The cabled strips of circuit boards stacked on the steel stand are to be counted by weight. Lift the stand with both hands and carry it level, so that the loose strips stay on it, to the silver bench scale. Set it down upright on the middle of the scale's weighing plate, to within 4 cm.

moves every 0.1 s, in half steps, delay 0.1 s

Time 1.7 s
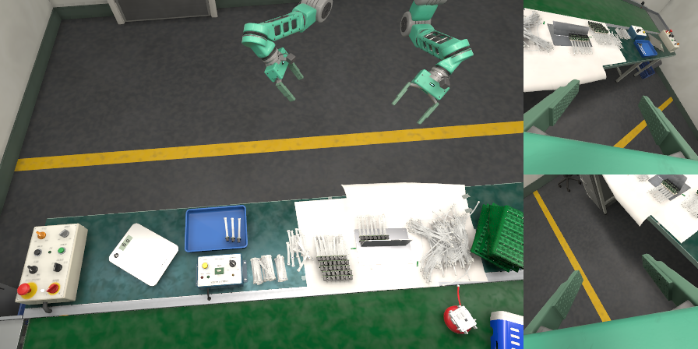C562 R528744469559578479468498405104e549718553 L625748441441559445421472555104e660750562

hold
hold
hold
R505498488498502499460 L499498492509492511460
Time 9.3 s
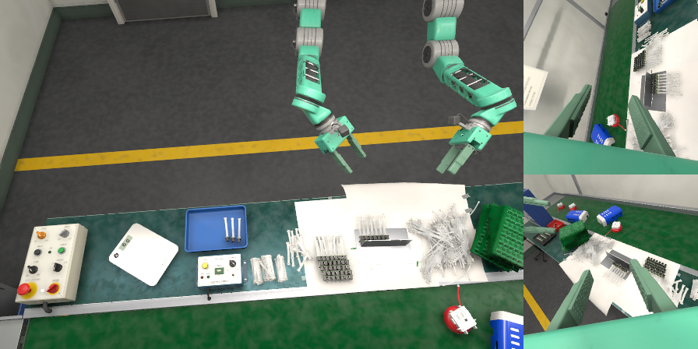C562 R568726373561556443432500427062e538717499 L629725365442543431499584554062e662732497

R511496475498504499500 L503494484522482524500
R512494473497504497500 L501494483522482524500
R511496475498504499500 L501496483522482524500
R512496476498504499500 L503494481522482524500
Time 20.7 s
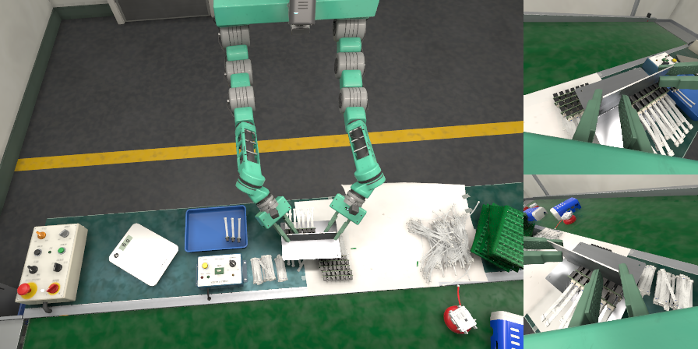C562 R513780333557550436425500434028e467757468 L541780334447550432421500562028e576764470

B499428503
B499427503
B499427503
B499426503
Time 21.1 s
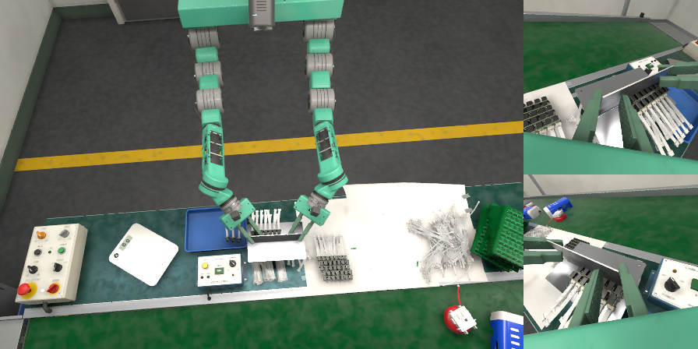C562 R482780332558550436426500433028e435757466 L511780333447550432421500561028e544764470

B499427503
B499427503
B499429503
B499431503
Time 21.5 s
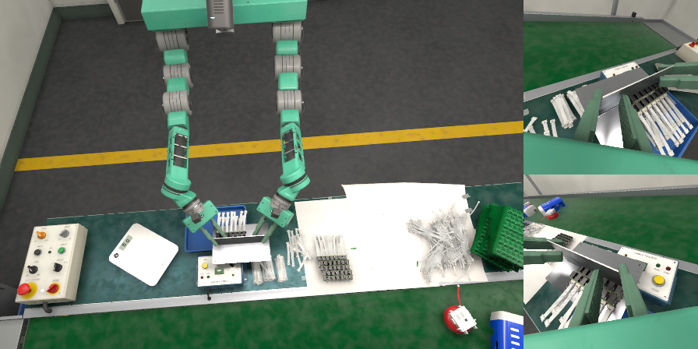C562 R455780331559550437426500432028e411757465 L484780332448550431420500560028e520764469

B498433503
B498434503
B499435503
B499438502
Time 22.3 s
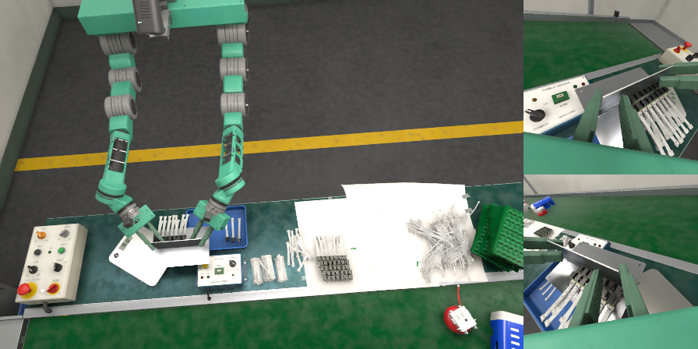C562 R404780328560551437427500431028e356757461 L432780330449550430419500559028e465764468

B499456502
B499461502
B499466502
B500471501
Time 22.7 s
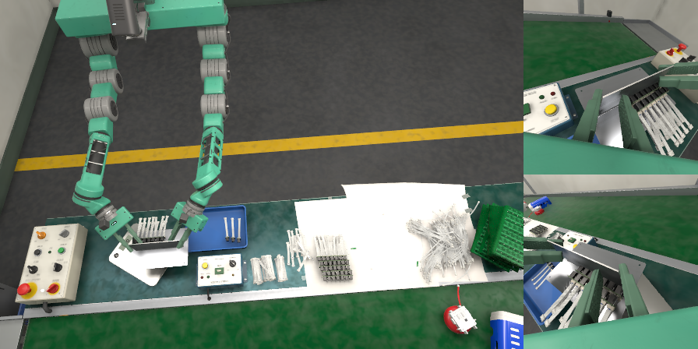C562 R386780327560551438428500431028e337757460 L414780329449550430419500558028e446764467

B500476501
B500480501
B499485500
B499490500
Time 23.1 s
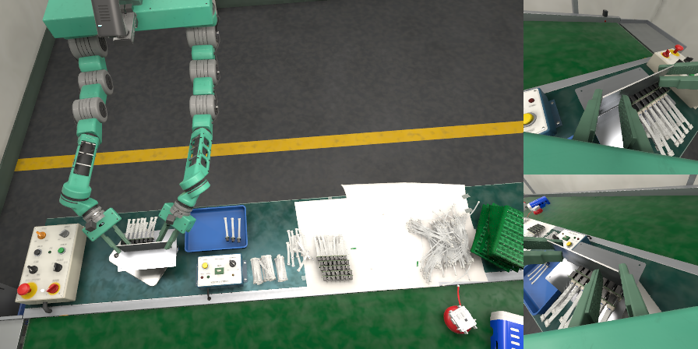C562 R376780326560550438428500431028e325757459 L404780328449550430419500558028e434764466

hold
hold
hold
hold
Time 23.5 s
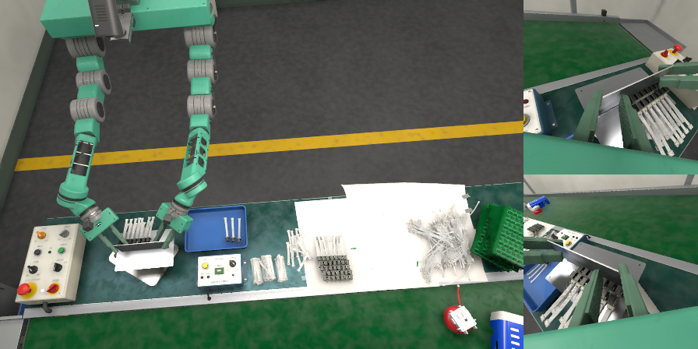C562 R376780326560550438428500431028e324757459 L404780328450550430419500558028e433764466

hold
R490516499500500500500 L490516499500500500500
R483532499 L483534499
R485544496 L484544497
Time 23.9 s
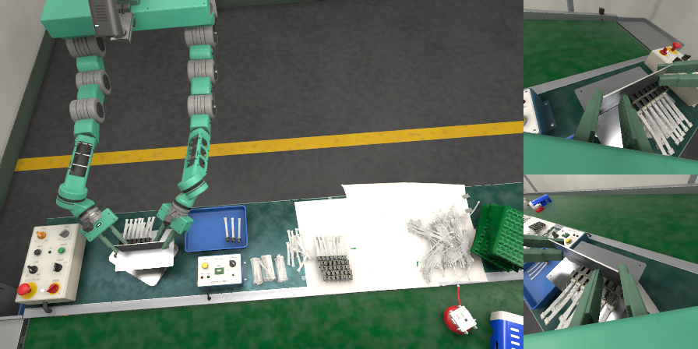C562 R374784327562551440430501428026e322758458 L402784329447550432421499561027e433765466

R488546495 L490546497
R495550496 L495550496
R500548494 L500548494
R501540493 L501540493
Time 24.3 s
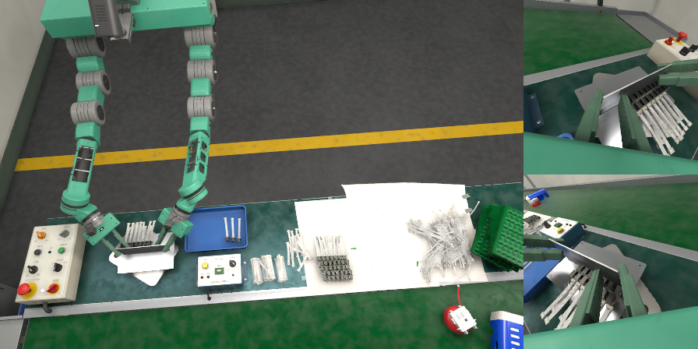C562 R372794327562551440430501428026e322761459 L400794329447550432421499561026e432767467

R501530493 L501530493
R500518494 L500518494
R500510494 L501510493
L501504493
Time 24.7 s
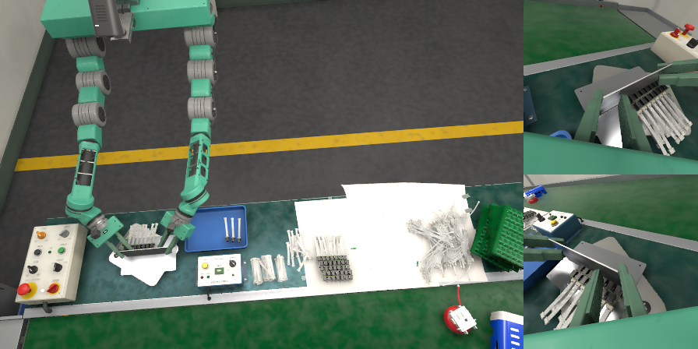C562 R372800327562550440430500428026e322763459 L400800329447550431421500561026e432769467

hold
hold
R501504496
hold
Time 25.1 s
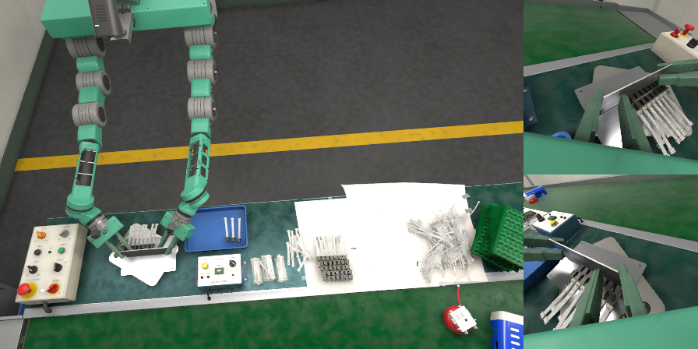C562 R372800327562550440430500428026e322764459 L400800329447550431421500561026e432769467

R501504496500506500510 L501504496500492500510
R501504496500506500505 L501504496500492500504
hold
hold
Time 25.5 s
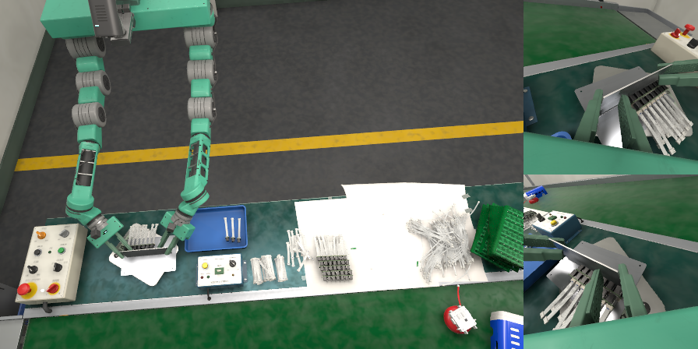C562 R372800327562550440431500428025e322764459 L400800328448550430420500560033e432769467

hold
hold
R500502500502504501525 L499502502502500501525
R496498502 L502498504
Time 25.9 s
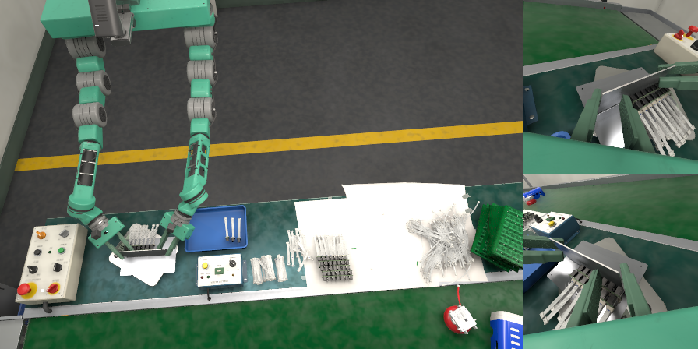C562 R373801326560550438429500430031e322764459 L400801328449550430419500559031e431770467

R493490505 L505492507
R484476516 L513476516
R478458523 L519456527
R469436531 L527434536
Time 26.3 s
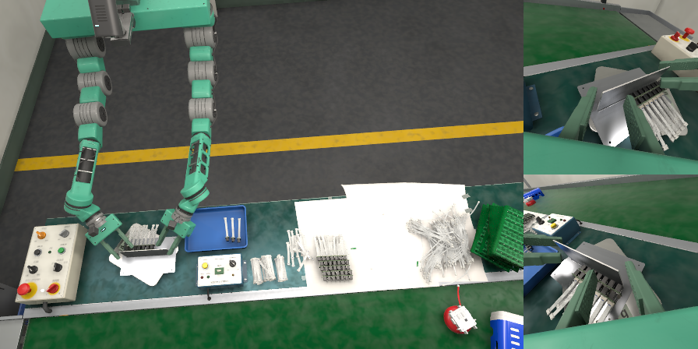C562 R369795329560551438428500431056e321766462 L403795332449550430419499559054e433774470

R464422537 L531422541
R464424537 L529422540
R470438532 L526436535
R479454522 L518454525
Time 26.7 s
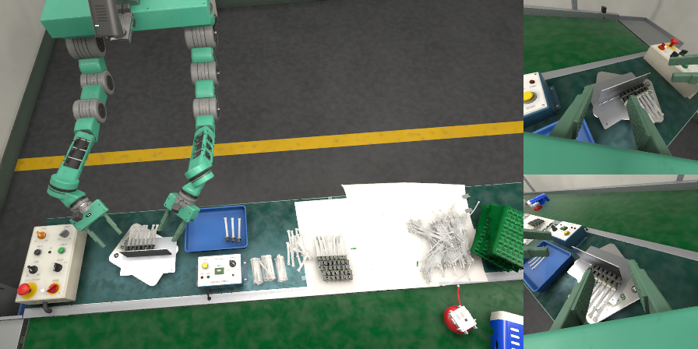C562 R362780337560551438428500431056e317768468 L409780340449550430419499558056e435778474

R486470514 L513472516
R492486506 L505486507
L502496501
hold
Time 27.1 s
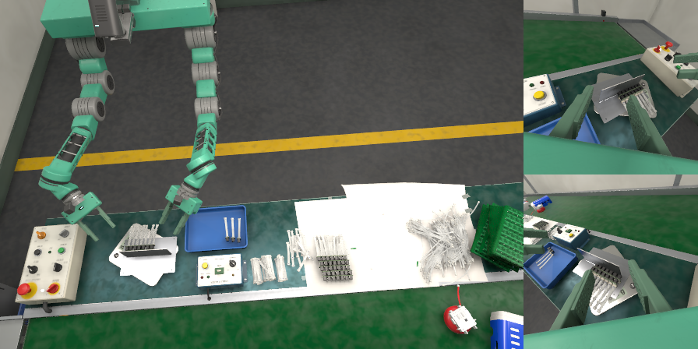C562 R360776339560551438428500431056e317768469 L411776343449550430419499559056e436778475

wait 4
R503500500
hold
hold
hold
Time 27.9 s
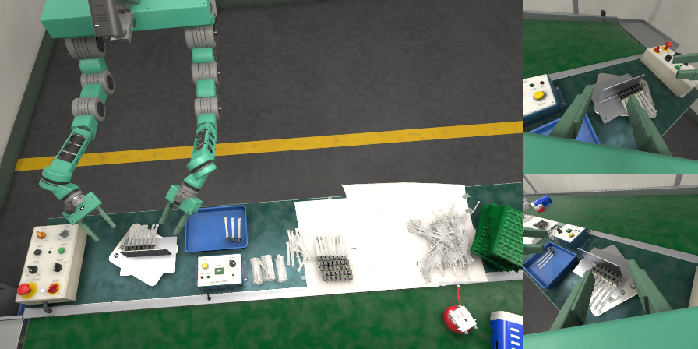C562 R360776339560551438428500430056e317768469 L411776343449550430419499559056e436778475

hold
hold
hold
hold
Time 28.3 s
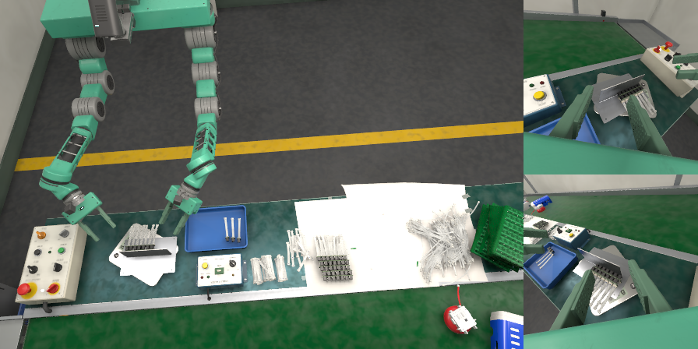C562 R360776339560551438428500430056e317768469 L411776343449550430419499559056e436778475

hold
hold
hold
hold
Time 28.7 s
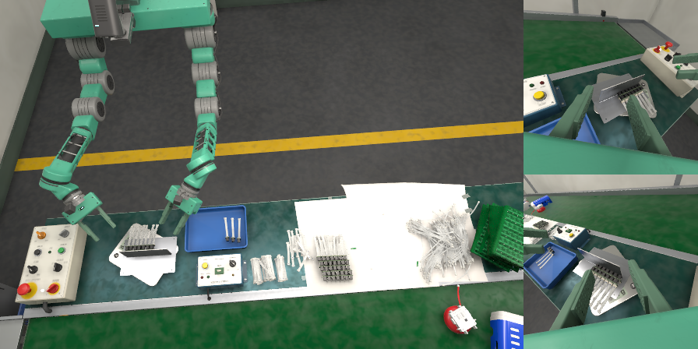C562 R360776339560551438428500430056e317768469 L411776343449550430419499559056e436778475

done
